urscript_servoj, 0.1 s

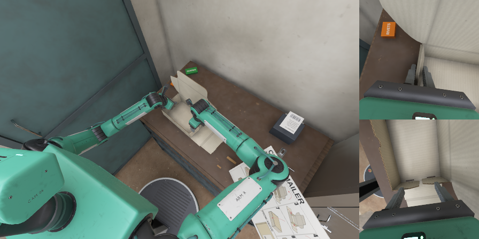R joints 70 25 -92 92 72 -74 -8, 573 -48 104, 3 11 -99, 97 -24 0, 82. L joints 24 23 -34 96 17 -70 21, 659 180 65, 57 -10 -81, -24 -97 -6, 19. Torso joints 806. Base. Camera 224 -277 1004, 32 34 -88, 51 -85 -14
servoj([1.2218, 0.4402, -1.6045, 1.6044, 1.2608, -1.2924, -0.1361]) # right
rq_move(65) # right
servoj([0.4132, 0.4078, -0.5989, 1.6733, 0.3042, -1.2248, 0.3629]) # left
rq_move(211) # left
set_torso([0.806])
set_base([0.000, 0.000, 0.0000])

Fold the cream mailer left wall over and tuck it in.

servoj([1.2057, 0.4301, -1.6177, 1.5738, 1.2579, -1.2879, -0.1446]) # right
rq_move(60) # right
servoj([0.4145, 0.4069, -0.6081, 1.6438, 0.2861, -1.2103, 0.3549]) # left
rq_move(214) # left
set_torso([0.804])
set_base([0.000, 0.000, 0.0004])
